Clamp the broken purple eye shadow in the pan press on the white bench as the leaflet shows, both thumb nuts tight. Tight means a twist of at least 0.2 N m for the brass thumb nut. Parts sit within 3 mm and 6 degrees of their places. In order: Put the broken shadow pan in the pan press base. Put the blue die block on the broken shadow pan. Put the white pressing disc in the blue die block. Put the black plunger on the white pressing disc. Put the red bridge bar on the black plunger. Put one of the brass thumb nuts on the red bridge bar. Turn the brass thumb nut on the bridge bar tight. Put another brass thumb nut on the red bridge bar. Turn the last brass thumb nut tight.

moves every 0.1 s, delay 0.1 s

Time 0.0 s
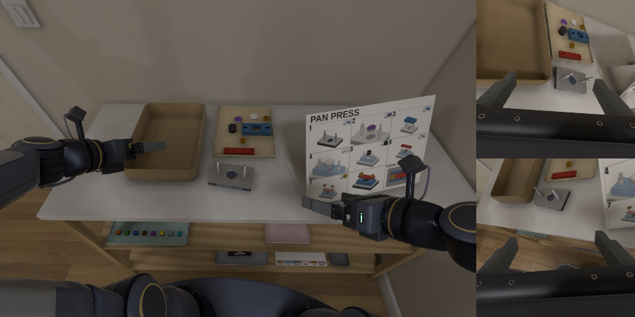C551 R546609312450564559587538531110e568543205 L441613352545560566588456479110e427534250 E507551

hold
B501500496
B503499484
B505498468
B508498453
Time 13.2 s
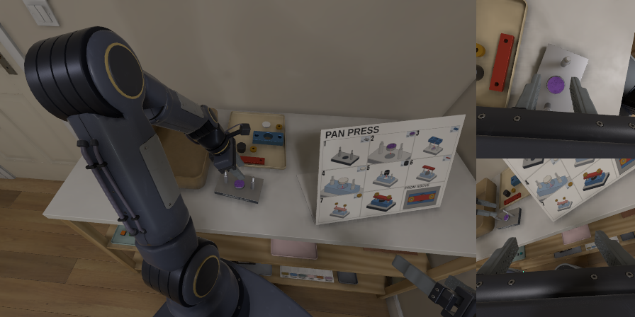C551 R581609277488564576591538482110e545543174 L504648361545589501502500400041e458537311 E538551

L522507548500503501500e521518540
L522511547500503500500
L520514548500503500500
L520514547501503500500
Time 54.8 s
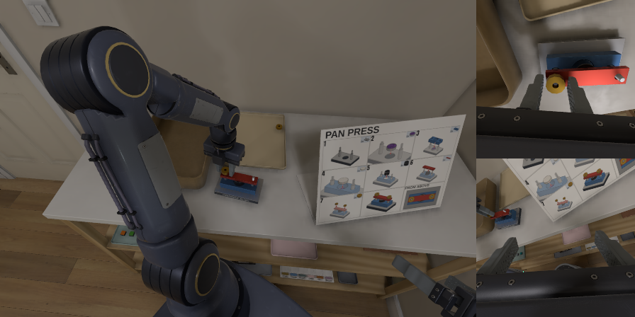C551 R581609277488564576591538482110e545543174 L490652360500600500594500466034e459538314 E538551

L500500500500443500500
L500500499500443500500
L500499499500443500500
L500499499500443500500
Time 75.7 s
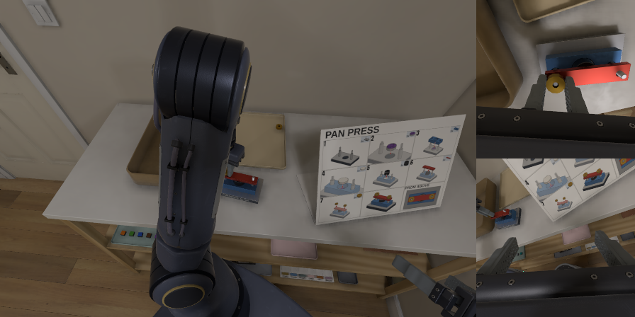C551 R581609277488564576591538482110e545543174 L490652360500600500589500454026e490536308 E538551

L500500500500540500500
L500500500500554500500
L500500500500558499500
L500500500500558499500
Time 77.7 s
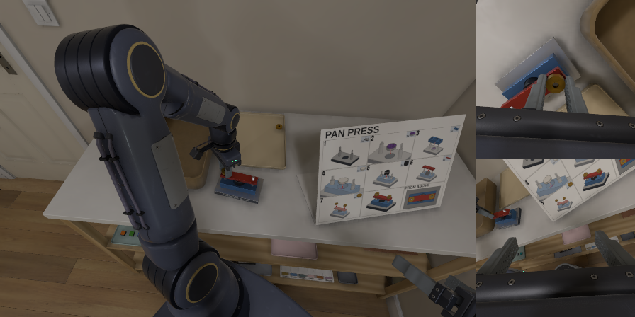C551 R581609277488564576591538482110e545543174 L490652360500600500454500589026e464537313 E538551

L500500500500558500500
L499500500500558500500
L499500500499558500500
L499500500499557500500
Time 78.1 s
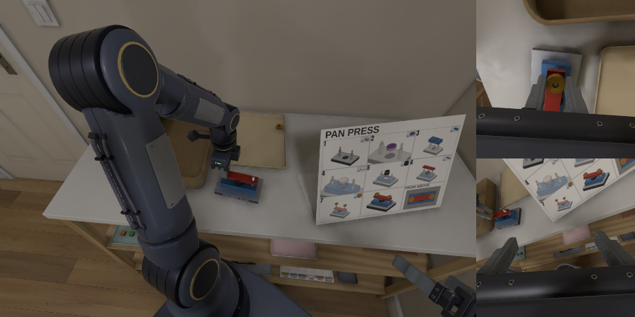C551 R581609277488564576591538482110e545543174 L490652360500600500534500594026e461538314 E538551

L500500500500557500500
L500500500500557500500
L500500500500558500500
L500500500500557500500
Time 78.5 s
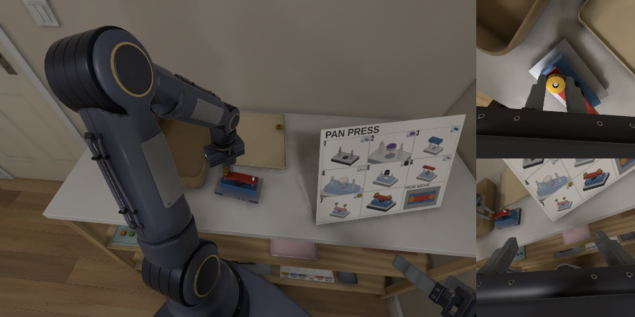C551 R581609277488564576591538482110e545543174 L490653360500600500592500539026e459538315 E538551

L500500500500556500500
L500500500500541500500
hold
L499500499500504500500
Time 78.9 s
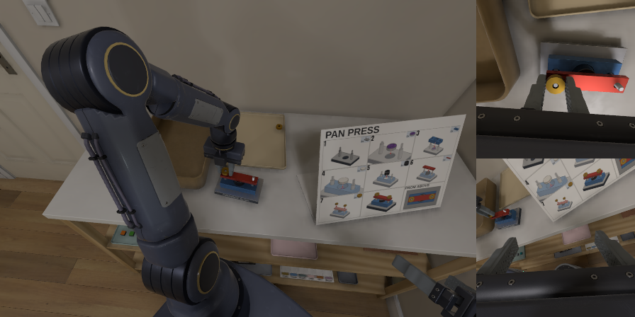C551 R581609277488564576591538482110e545543174 L490653361500600500595500468027e458539315 E538551

hold
hold
L499500499500500500510
L499500499500500500509
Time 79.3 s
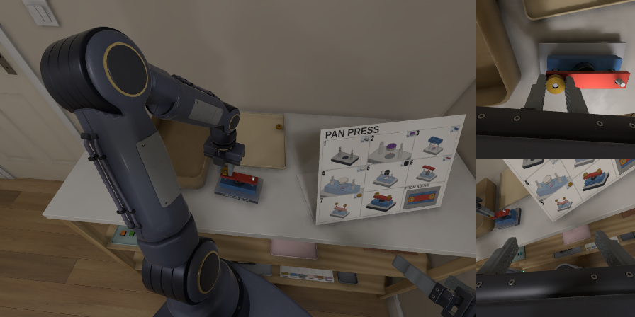C551 R581609277488564576591538482110e545543174 L490653361500600500594500465026e458539315 E538551

hold
hold
L500499499
L501494499
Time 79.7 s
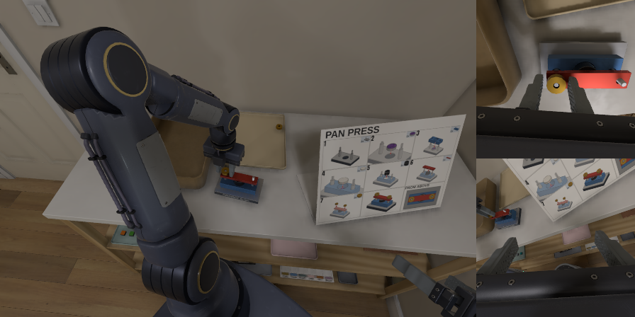C551 R581609277488564576591538482110e545543174 L489653360500600500594500465035e458539315 E538551

L501488500500499500500
L504486505500488499500
L508489511500473497500
L513493519499459496500
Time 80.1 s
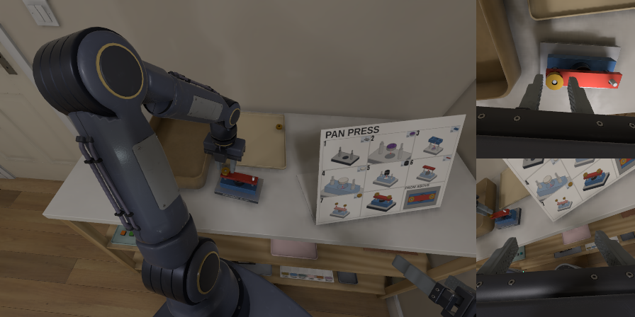C551 R581609277488564576591538482110e545543174 L491648362501600500597499475035e457538313 E538551

L517497524498449496504
L519500526498445496500
L519501526497444496500
L519502525496444495500
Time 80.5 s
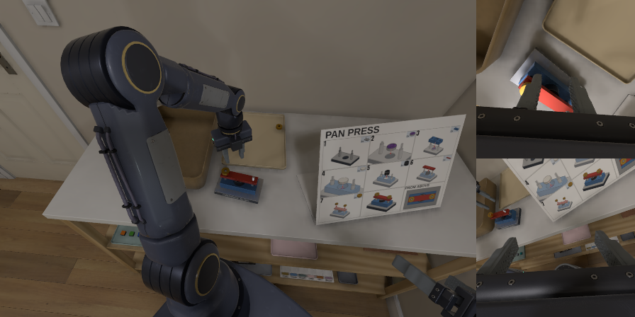C551 R581609277488564576591538482110e545543174 L498648372507600500589494546039e461540318 E538551

L519503526496444495500e520507516
L518504525495445495500e522507516
L519504525494445495500
L519505526492445495500
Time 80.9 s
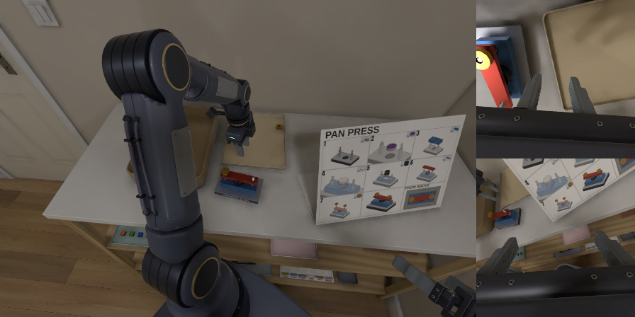C551 R581609277488564576591538482110e545543174 L505649383513599501527496596039e469543325 E538551

L519505526492445495500
L518505525491446495500
L518505525490445494500
L518505525489446494500
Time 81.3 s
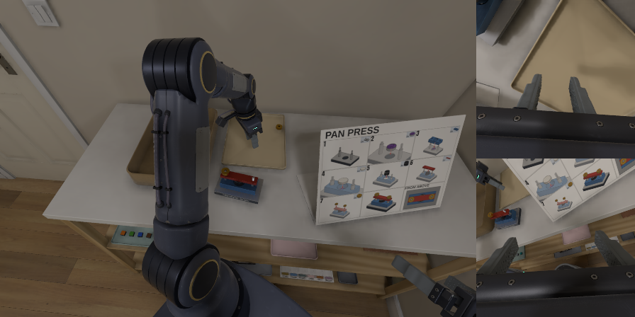C551 R580610277488564576591538482110e545543174 L513652394520598501450509586039e478548332 E538551

L518505525489446494500
L519506525487445494500
L518506524486447494500
L518505526485446494500
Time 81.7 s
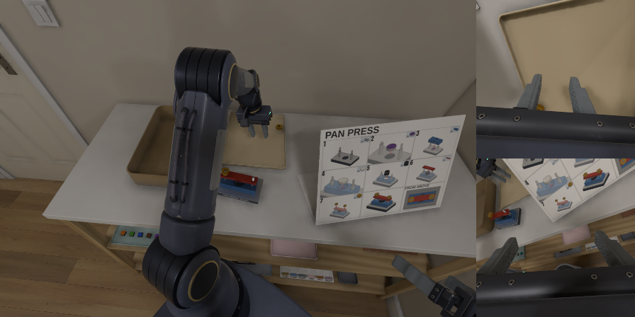C551 R581610277488564576591538482110e545543174 L521654404527596502406525524039e487555339 E538551

L518505526485447494500
L518505525484447494500
L519505525483447493500e521527513
L518505525482448493500
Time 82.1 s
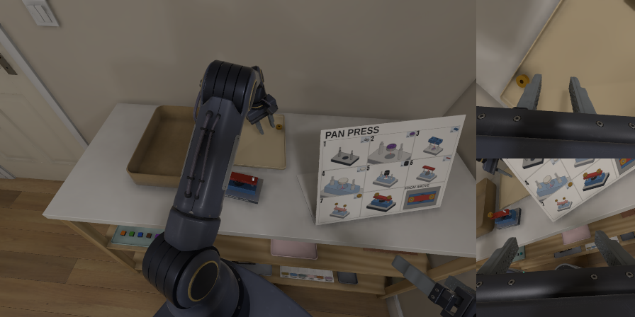C551 R580610277488564576591538482110e545543173 L529657415533594503420529448039e495564345 E538551

L519505525481447493500
L516504523482452494500
L515504521483457495500
L511503517486466495500
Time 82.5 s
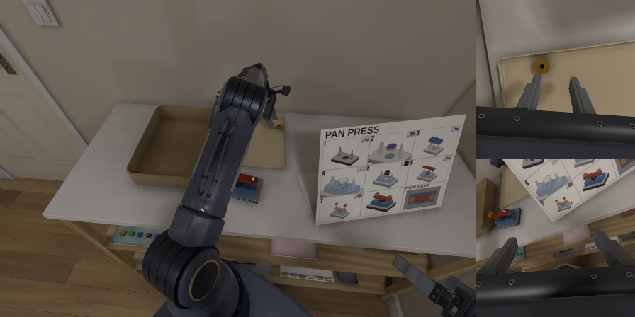C551 R580609277488564576591538482110e544543173 L536659426539592503479513403039e502576350 E538551

L509502512490475496500
L504500506494485498500
L502499501
hold
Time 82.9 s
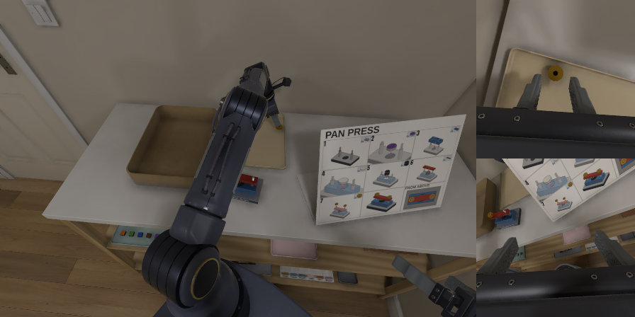C551 R580609277488564576591538482110e544543173 L539660430541591504510500400039e503585353 E538551

hold
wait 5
L504508499500494499500
L508517499500489499500
L510520499500491500500
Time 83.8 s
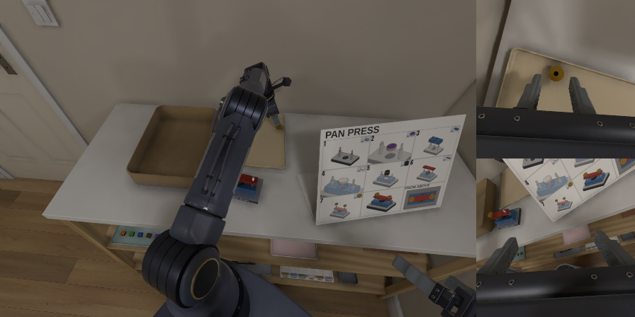C551 R580609277488564576591538482110e544543173 L540661430542591505513500401039e503584353 E538551

L508517500
L505511500
L501503500
hold
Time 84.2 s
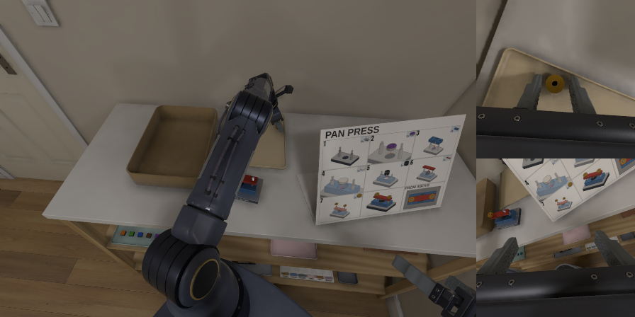C551 R580609277488564576591538482110e544543173 L543668430541591508521500402039e506587353 E538551

L499499499500500500481
hold
hold
hold
hold
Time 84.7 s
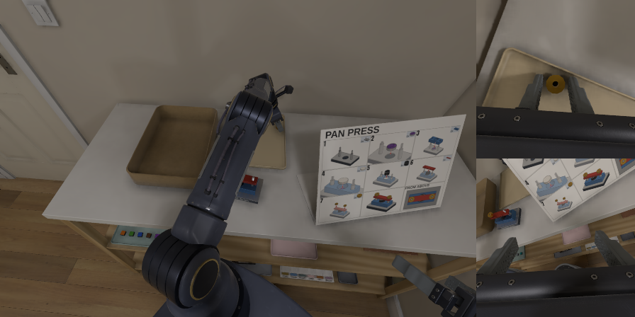C551 R580609277488564576591538482110e544543173 L543668430541591508521500402029e506587353 E538551

hold
L500498499
L500493499
L499486497
L493479483500497500500
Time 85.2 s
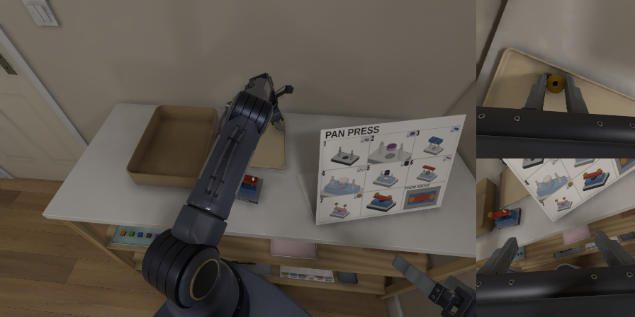C551 R580609277488564576591538482110e544543173 L543668430541591508521500402026e506587353 E538551

L486475467500494500500
L482475455500492500500
L480479452500492501500e496447463
L480483451499492501500
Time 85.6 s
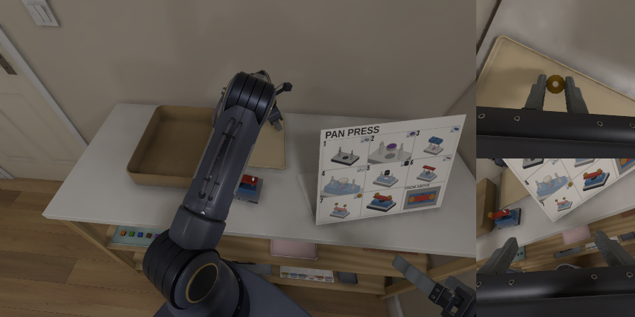C551 R580609277488564576591538482110e544543173 L539659419541590512528500404026e504569344 E538551

L480484452499492501500
L480485452499492501500
L480486452500492501500
L480488450500491500500
